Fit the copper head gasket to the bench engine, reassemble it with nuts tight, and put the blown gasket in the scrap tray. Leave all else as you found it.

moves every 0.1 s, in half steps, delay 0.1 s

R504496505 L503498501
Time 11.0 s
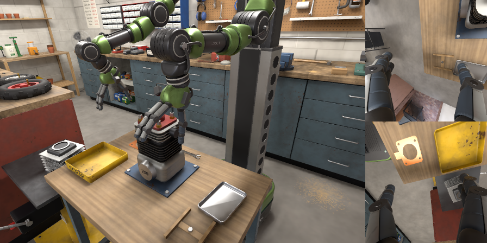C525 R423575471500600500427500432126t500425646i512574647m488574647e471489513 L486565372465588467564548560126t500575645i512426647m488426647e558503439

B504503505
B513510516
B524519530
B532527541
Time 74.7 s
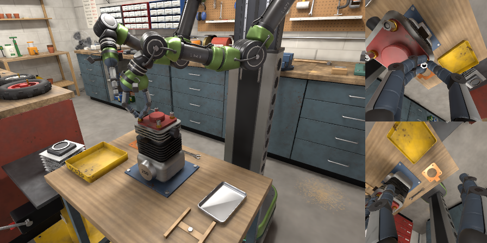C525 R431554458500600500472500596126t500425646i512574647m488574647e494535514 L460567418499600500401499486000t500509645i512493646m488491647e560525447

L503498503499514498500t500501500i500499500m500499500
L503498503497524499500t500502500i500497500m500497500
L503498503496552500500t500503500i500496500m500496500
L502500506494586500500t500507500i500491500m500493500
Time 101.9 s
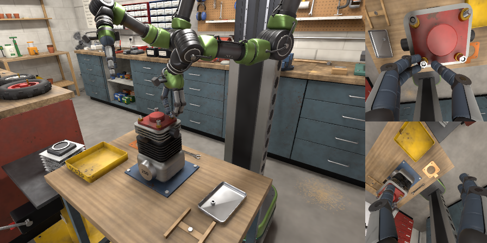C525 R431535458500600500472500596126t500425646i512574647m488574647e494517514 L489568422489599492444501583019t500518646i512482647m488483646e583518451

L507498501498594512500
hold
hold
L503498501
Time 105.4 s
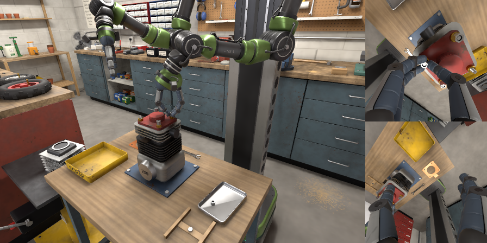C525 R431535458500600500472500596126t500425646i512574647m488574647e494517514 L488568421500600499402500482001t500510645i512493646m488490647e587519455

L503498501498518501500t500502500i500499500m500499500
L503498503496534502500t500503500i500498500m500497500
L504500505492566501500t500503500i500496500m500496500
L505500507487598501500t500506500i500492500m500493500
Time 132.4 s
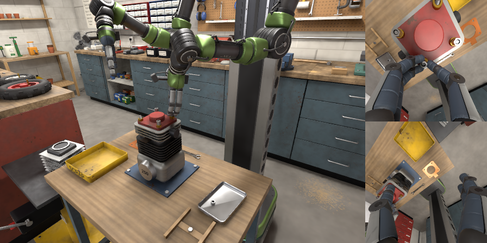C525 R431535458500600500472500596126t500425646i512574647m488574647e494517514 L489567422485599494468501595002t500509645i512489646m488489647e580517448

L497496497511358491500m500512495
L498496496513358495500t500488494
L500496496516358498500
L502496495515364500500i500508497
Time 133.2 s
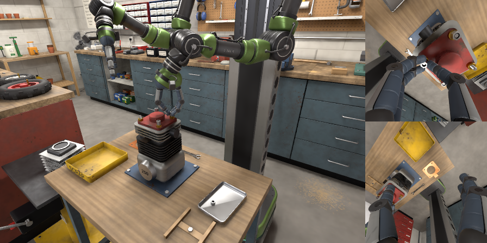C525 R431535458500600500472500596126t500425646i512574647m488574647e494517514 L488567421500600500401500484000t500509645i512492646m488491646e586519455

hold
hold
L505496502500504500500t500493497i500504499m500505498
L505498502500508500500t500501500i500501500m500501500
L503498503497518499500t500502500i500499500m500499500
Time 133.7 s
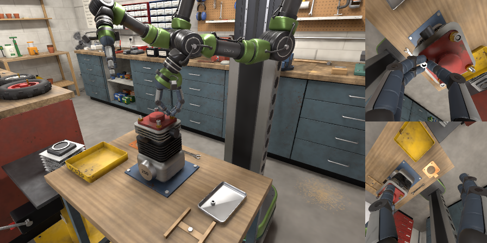C525 R431535458500600500472500596126t500425646i512574647m488574647e494517514 L488567421500600500402500482000t500509645i512492646m488491646e587519455

L503498503496534500500t500502500i500497500m500497500
L502498506491566499500t500503500i500496500m500496500
L502500506489598500500t500507500i500492500m500492500
L503500507486620504500t500507500i500492500m500494500
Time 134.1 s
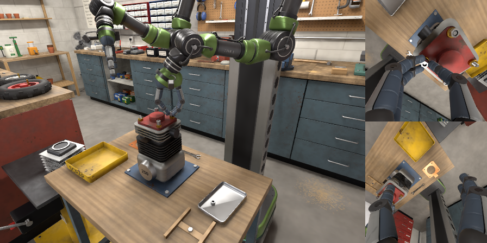C525 R431535458500600500472500596126t500425646i512574647m488574647e494517514 L488567421500600497400500499006t500512645i512489646m488489647e586519454

L504500505486630508500t500504500i500493500
L506498504488634512500i500498501
L508498503490636513500
L510498502493636514500
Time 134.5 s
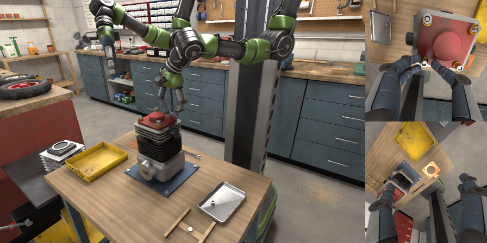C525 R431535458500600500472500596126t500425646i512574647m488574647e494517514 L489567422494599491422501563019t500518646i512481646m488483647e585518452

L509498501495628513500i500501500
L506498500498594512500
hold
hold
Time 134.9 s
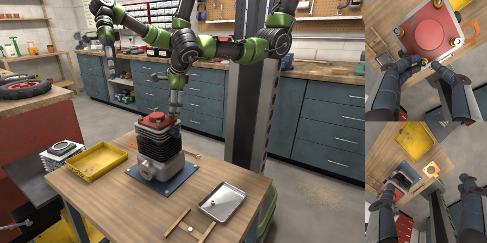C525 R431535458500600500472500596126t500425646i512574647m488574647e494517514 L490567422482598496482501598019t500518646i512482647m488483647e580516447

hold
hold
L503498501
L504498498499522503500t500495500i500506500m500505500
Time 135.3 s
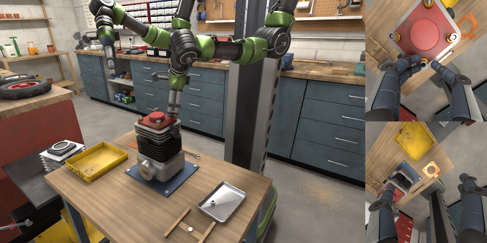C525 R431535458500600500472500596126t500425646i512574647m488574647e494517514 L490567422480598498491500600019t500518646i512482647m488483647e579516447

L505498496499560507500
L505498496499576509500t500495500i500506500m500505500
L506498498500558506500t500495500i500501500m500505500
Lt500495500m500501500
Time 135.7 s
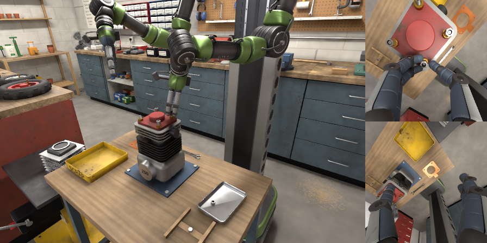C525 R431535458500600500472500596126t500425646i512574647m488574647e494517514 L490567422477597502514501599010t500514646i512487647m488487647e576514445

L505498502500506500500t500495500
L502498504500474496500t500498499i500504499m500503499
L500498504499430492500t500494496i500508497m500508497
L498498505501390487500t500492495i500510496m500510496
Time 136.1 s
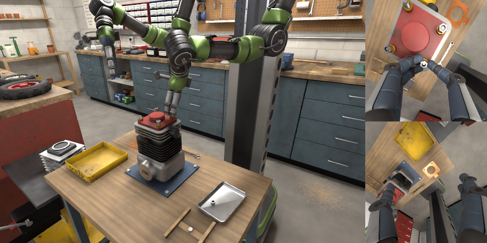C525 R431535458500600500472500596126t500425646i512574647m488574647e494517514 L490567422477597505524501597006t500510646i512487647m488488647e575514444

L495496504503368486500t500492496i500507497
L495496504505360487500t500491496m500509496
L496496502508358488500t500490495i500506498m500510496
L496494500511356489500t500489495i500507498m500511496
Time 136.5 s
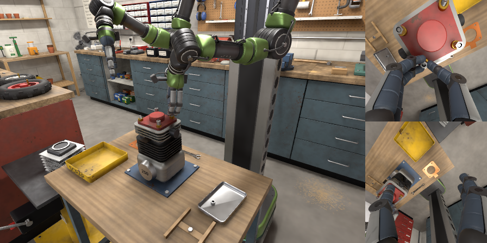C525 R431535458500600500472500596126t500425646i512574647m488574647e494517514 L489567422487599493460501592002t500509644i512491646m488490646e581517449

L497494499514356492500
L498494496516356496500t500489495i500507497
L502496495515358500500
L503494497512382502500
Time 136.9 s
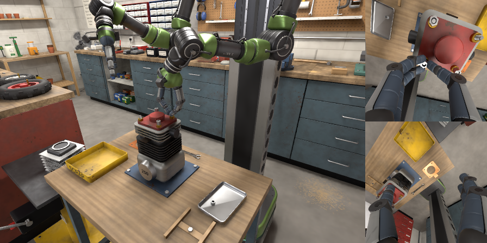C525 R431535458500600500472500596126t500425646i512574647m488574647e494517514 L488567421499600494406501535000t500509644i512491646m488491646e585519453

L504494498508424503500
hold
L503496501
hold
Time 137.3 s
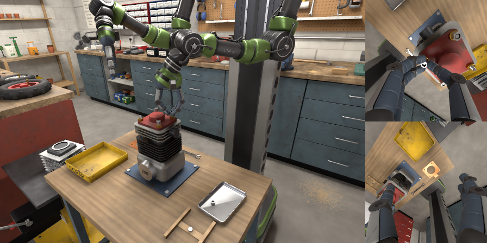C525 R431535458500600500472500596126t500425646i512574647m488574647e494517514 L488567421500600500401500483000t500509644i512492645m488492646e587519455

hold
L503496503497502499500t500491496i500505498m500506497
L503498503497506499500t500497499i500502500m500502499
L503498503497518499500t500501500i500499500m500499500
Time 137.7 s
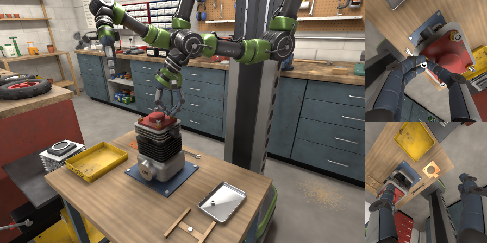C525 R431535458500600500472500596126t500425646i512574647m488574647e494517514 L488567421500600499402500482001t500509644i512491646m488492646e587519455

L503498503497534499500t500502500i500498500m500498500
L504498505494566500500t500503500i500497500m500497500
L503498507489598500500t500504500i500496500m500496500
L503500507486622504500t500506500i500493500m500493500
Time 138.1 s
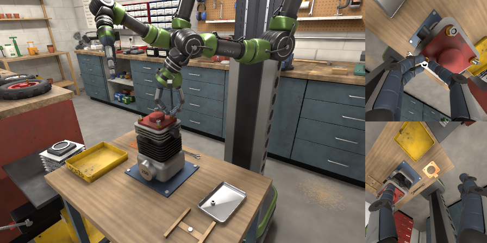C525 R431535458500600500472500596126t500425646i512574647m488574647e494517514 L489567421500600497400501505007t500513645i512488646m488489646e586519454

L505500507485632506500i500493500
L506500504488636512500
L507498501490636513500i500499501
L507496501493636514500
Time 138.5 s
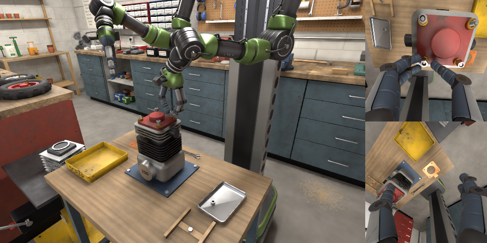C525 R431535458500600500472500596126t500425646i512574647m488574647e494517514 L489567422493599491429501570018t500518645i512482646m488483646e584518452

L509496501495628515500
L507496501498592512500t500501501
L504498500500552506500
L503498501
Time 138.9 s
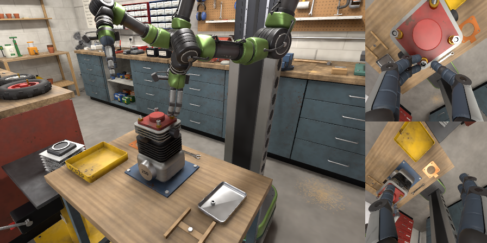C525 R431535458500600500472500596126t500425646i512574647m488574647e494517514 L490567422481598497486500599019t500519645i512482647m488483646e580516447

hold
hold
hold
L505500496500540504500t500494500i500506500m500504501
L507500495499574509500
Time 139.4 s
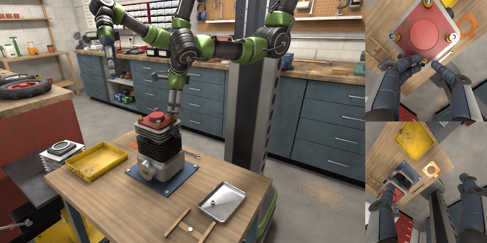C525 R431535458500600500472500596126t500425646i512574647m488574647e494517514 L490567422481598498491500600019t500519646i512482647m488483646e578516447

L507498495502574510500t500494499i500506499m500505500
Lt500494499i500506499m500506499
L504498500501514502500t500494500i500501500m500506500
L503498503499492498500m500501500
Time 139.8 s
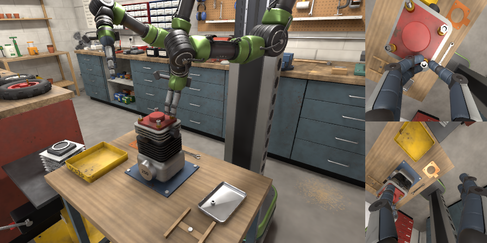C525 R431535458500600500472500596126t500425646i512574647m488574647e494517514 L490567422477597506525500597007t500512645i512488647m488488647e574513444

L502498504498452494500t500499499i500503499m500502499
L498500505500410489500t500496497i500507497m500505497
L495498504501376487500t500492495i500509496m500509496
L495498504505362485500
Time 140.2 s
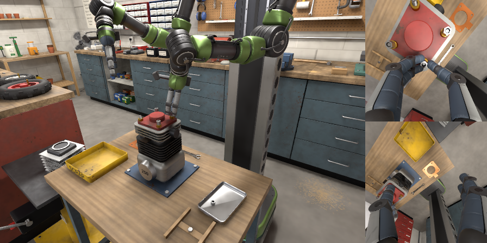C525 R431535458500600500472500596126t500425646i512574647m488574647e494517514 L490567422479598501506501600004t500510645i512489647m488488647e577515445

L494496502507358486500i500505498
L496496500510356487500
L497496499513356490500
L498494496515356494500
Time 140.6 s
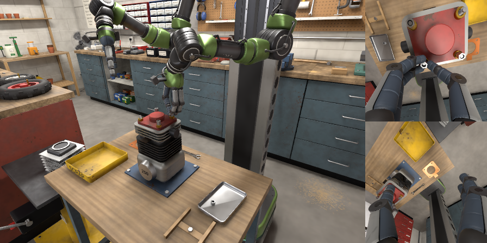C525 R431535458500600500472500596126t500425646i512574647m488574647e494517514 L489567422492599491435501576001t500509644i512491645m488490646e583518451

L501494497514358498500
L503496497515364500500
L504496498510402502500
L502496499505444502500
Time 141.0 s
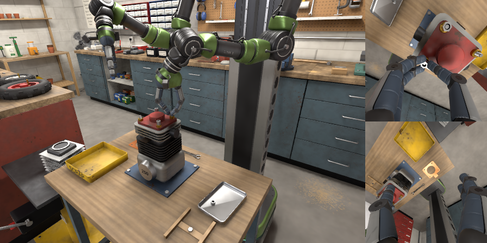C525 R431535458500600500472500596126t500425646i512574647m488574647e494517514 L488567421501600497400501506001t500510644i512492645m488491646e586519454

L503496501
hold
hold
hold
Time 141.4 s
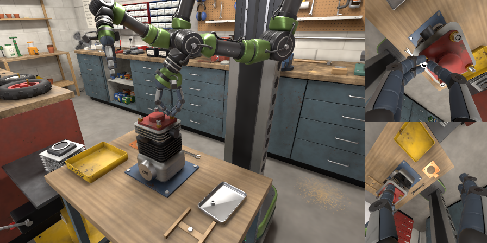C525 R431535458500600500472500596126t500425646i512574647m488574647e494517514 L488567421500600500402500482001t500510644i512492645m488491646e586519455

L503496503500504500500t500496498i500502499m500503499
L503498503498508501500t500501500i500501500m500501500
L503498503498518501500t500502500i500499500m500498500
L503498503496534500500t500502500i500497500m500497500
L502498506491566499500t500503500i500496500m500496500
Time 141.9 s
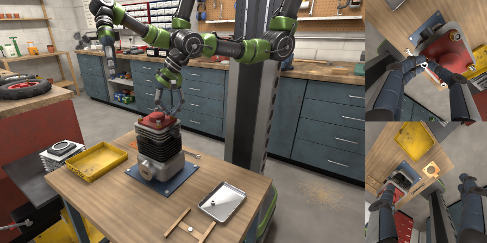C525 R431535458500600500472500596126t500425646i512574647m488574647e494517514 L488567421500600499401500485004t500511645i512491646m488490646e587519455

L502498506487598501500t500505500i500493500m500494500
L503498507486622504500t500505500i500493500
L504498505487632505500t500504501i500494501
L506500504489634509500i500497501m500498501
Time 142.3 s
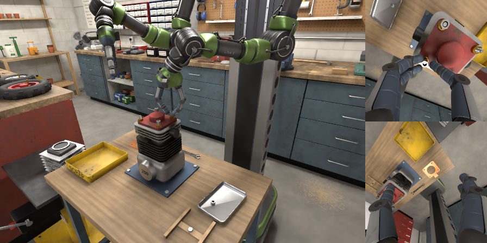C525 R431535458500600500472500596126t500425646i512574647m488574647e494517514 L489567422499600493405501530014t500516645i512485646m488485646e586519453

L508498503490636513500i500499501
L507498501494636516500
L509498501495628515500i500501500
L506498500498592512500
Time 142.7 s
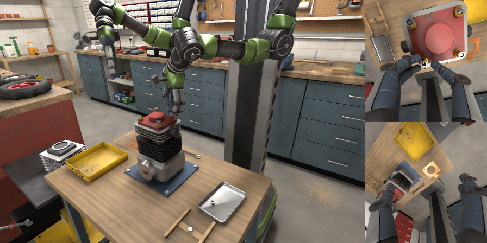C525 R431535458500600500472500596126t500425646i512574647m488574647e494517514 L489567422487599492452501588019t500518646i512482647m488483647e582517450

L504498500499552507500
hold
hold
hold
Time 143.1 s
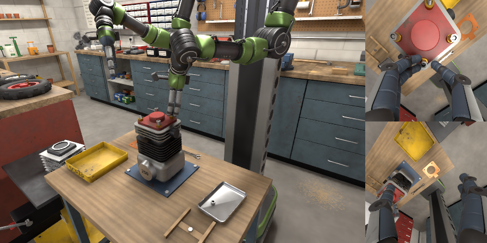C525 R431535458500600500472500596126t500425646i512574647m488574647e494517514 L489567422480598498491500600019t500518646i512482647m488483647e579516447

hold
L506498498500540504500t500495500i500505500m500506500
L507498495501574508500
L507496495501574508500t500494500i500505500m500506500
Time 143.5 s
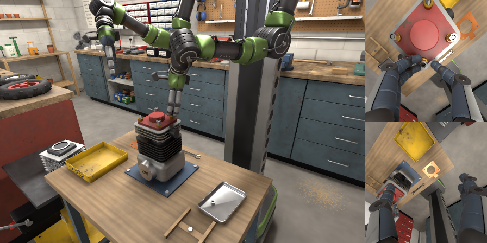C525 R431535458500600500472500596126t500425646i512574647m488574647e494517514 L490567422480598498494501600017t500517646i512483647m488484647e578516446

Lt500494500i500505500
Lt500494500i500501500m500500499
L503498503t500499499i500501499m500502499
Lt500497498i500503498m500505498
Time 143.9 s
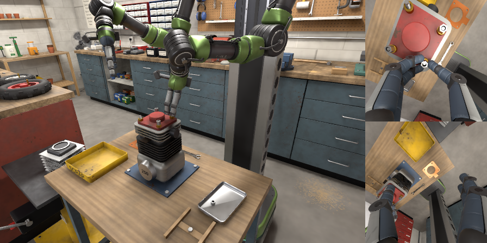C525 R431535458500600500472500596126t500425646i512574647m488574647e494517514 L490567422477597506526500596006t500511646i512488647m488488647e574513444

L503498503500496500500t500494497i500507498m500508498
L502498504500472496500t500493497i500507498m500509497
L500498504500442494500
L500496506500420489500
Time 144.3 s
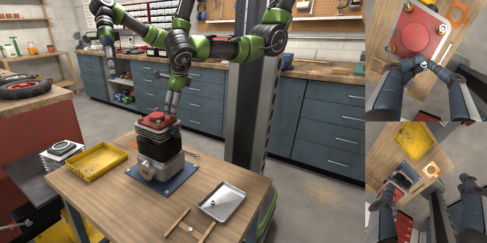C525 R431535458500600500472500596126t500425646i512574647m488574647e494517514 L490567422477597505523500597003t500509645i512490646m488489647e575513444

L498496505500410489500m500508497
L498496505502406490500
L497496503503406492500
L499496503505406491500
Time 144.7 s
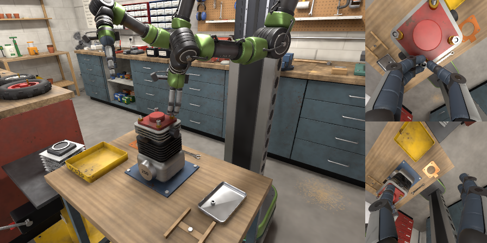C525 R431535458500600500472500596126t500425646i512574647m488574647e494517514 L489567422483599496477501597002t500509645i512490646m488490647e579516448

L498494501505406491500
L498494501508406492500
L498494501507406495500
L499494498509406496500
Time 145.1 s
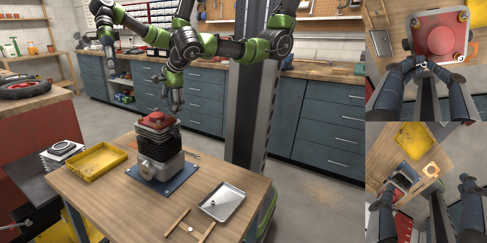C525 R431535458500600500472500596126t500425646i512574647m488574647e494517514 L489567422492599492431501572001t500509645i512490646m488490647e583518451

L499494498507410497500
L500490500506436498500
L501488502502464499500
L503486501m500505498
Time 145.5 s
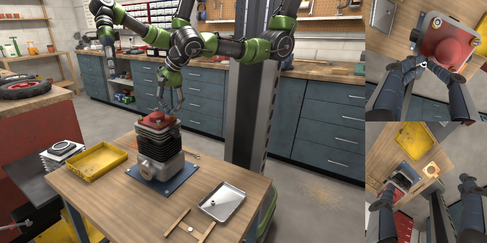C525 R431535458500600500472500596126t500425646i512574647m488574647e494517514 L488566422499600494405500531001t500509645i512490646m488491646e585519453

L503486501500496500500t500496499i500503499m500504499
L503488501i500504498m500504498
L502492499i500503499
hold
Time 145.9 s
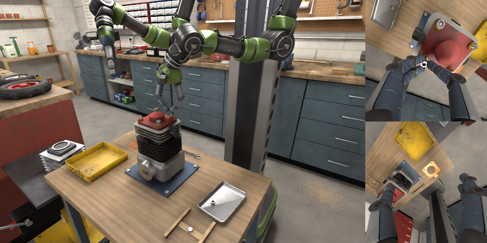C525 R431535458500600500472500596126t500425646i512574647m488574647e494517514 L488564422499600495403500525002t500509645i512490646m488491646e585519453

hold
hold
L517486489500492500500
L532478473502482499500
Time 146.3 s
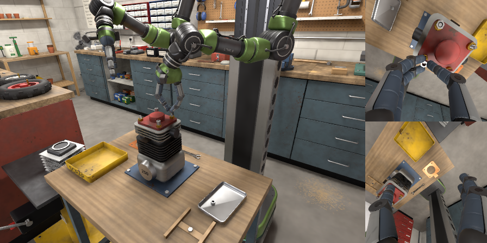C525 R431535458500600500472500596126t500425646i512574647m488574647e494517514 L488564422499600495403500525002t500509645i512490646m488491646e585519453

L556482448503468501500
L575498430503456501500
L584528421503452501500
L585556423502452499500
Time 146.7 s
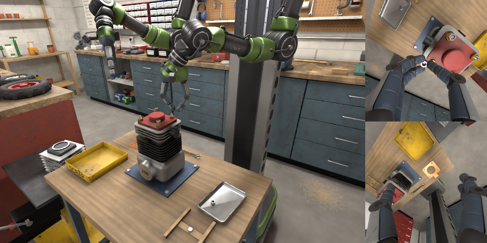C525 R431535458500600500472500596126t500425646i512574647m488574647e494517514 L495561415499600496401500511002t500509645i512490646m488491646e590520453

L576580429502456499500
L569594436502460499500t500495498i500504498m500504499
L563602443502462499500i500505498
L558606447500466500500t500494497m500505498
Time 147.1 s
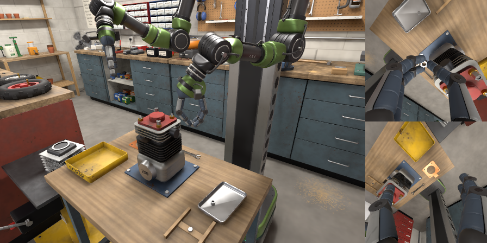C525 R431535458500600500472500596126t500425646i512574647m488574647e494517514 L508572403501600498401500485002t500509645i512490646m488491646e597522455

L556610448500466500500t500493497i500505498
L556610448501468502500i500506498m500506498
L557610450501468502500
L555610451501468502500
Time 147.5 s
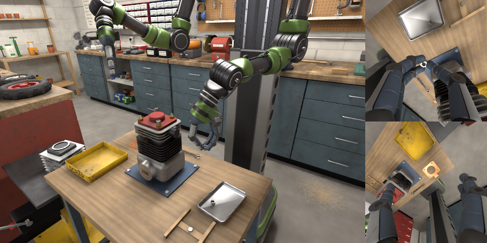C525 R431535458500600500472500596126t500425646i512574647m488574647e494517514 L517590395501600499406501466001t500509645i512490646m488491646e600522455

L555608451500468500500
L552602452500470500500
L545584462500476500500
L534562473498482501500
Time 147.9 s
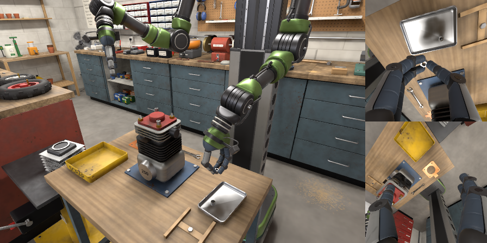C525 R431535458500600500472500596126t500425646i512574647m488574647e494517514 L526608386501600500413501450001t500509645i512490646m488491647e598521452

L521538483498488501500
L514522492t500495498i500505498m500505498
L507508495t500496499i500504499m500504499
hold
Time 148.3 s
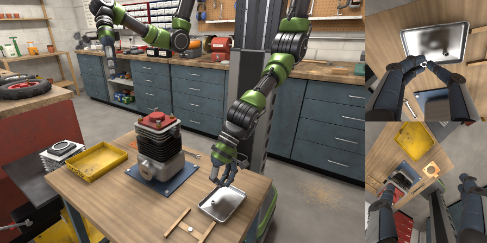C525 R431535458500600500472500596126t500425646i512574647m488574647e494517514 L530617383500600500418500443001t500509645i512490646m488491647e597521449

Li500504498
Lm500504498
hold
hold
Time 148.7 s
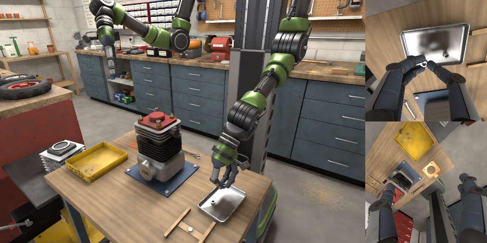C525 R431535458500600500472500596126t500425646i512574647m488574647e494517514 L530617382500600500418500443001t500509645i512490646m488491647e597521449

hold
hold
L502498504
hold
hold
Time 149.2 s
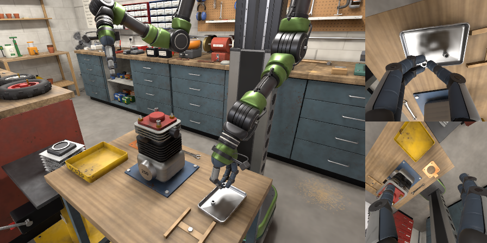C525 R431535458500600500472500596126t500425646i512574647m488574647e494517514 L530617383500600500418500443001t500509645i512490646m488491647e597521449

hold
L498522501
L497544499501498502500
L497554497
L499546498
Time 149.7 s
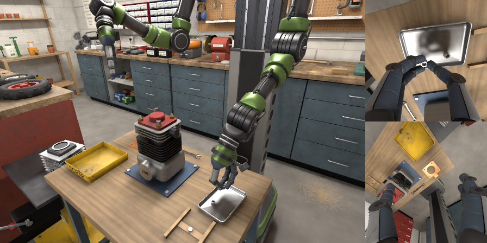C525 R431535458500600500472500596126t500425646i512574647m488574647e494517514 L530620383500600500418500443001t500509645i512490646m488491647e595520447

L500528500
hold
hold
hold
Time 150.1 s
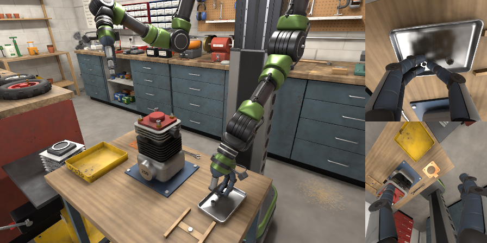C525 R431535458500600500472500596126t500425646i512574647m488574647e494517514 L529626382500600500419500442001t500509645i512490646m488491647e591519443

L503500501
hold
hold
Lt500498499i500502500m500502500
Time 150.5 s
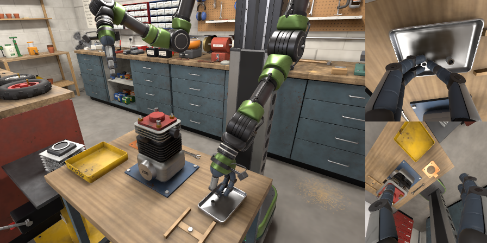C525 R431535458500600500472500596126t500425646i512574647m488574647e494517514 L529626382500600500418500442001t500509645i512490646m488491647e591519443

Lt500501500i500500501m500500501
Lt500502500i500498500m500499500
Lt500503500i500497499m500497499
Lt500503500i500496499m500496499
